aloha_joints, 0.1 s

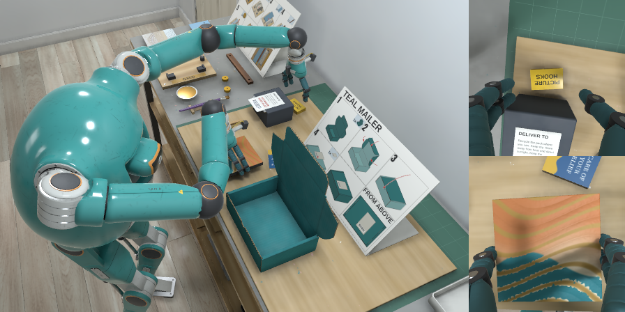R joints 91 3 -69 88 56 -89 156, 371 210 56, 24 18 -95, 55 -84 -2, 126, tips 0 -77 144, 12 76 145, -12 76 145. L joints 68 73 -42 64 75 -89 131, 566 526 103, 11 10 -99, 60 -80 -1, 90, tips 0 54 145, 12 -53 147, -12 -53 147. Torso joints 457. Base. Camera 494 -737 1091, -9 67 -74, 99 13 0
[1.193, 1.267, -0.732, 1.119, 1.312, -1.553, 2.295, 0.71, 0.000, 0.054, 0.145, 0.012, -0.053, 0.147, -0.012, -0.053, 0.147, 1.585, 0.045, -1.198, 1.537, 0.982, -1.557, 2.731, 1.00, 0.000, -0.077, 0.144, 0.012, 0.076, 0.145, -0.012, 0.076, 0.145, 0.457, 0.000, 0.000, 0.000]

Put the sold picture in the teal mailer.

[1.192, 1.266, -0.733, 1.118, 1.312, -1.553, 2.295, 0.71, 0.000, 0.054, 0.146, 0.012, -0.053, 0.147, -0.012, -0.053, 0.147, 1.624, 0.071, -1.132, 1.610, 1.029, -1.641, 2.756, 0.96, 0.000, -0.058, 0.150, 0.012, 0.062, 0.150, -0.012, 0.062, 0.150, 0.457, 0.000, 0.000, 0.000]
